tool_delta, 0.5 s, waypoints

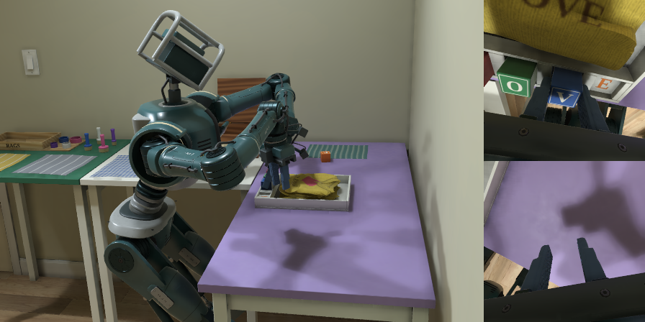R 83 561 1526, 10 99 8, 55 1 -84, 35. L 53 660 1807, -33 94 8, -21 1 -98, 35. Base. Camera 1497, -1 31 95, 100 5 0

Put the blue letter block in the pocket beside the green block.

L501500503500500501465 B500500500
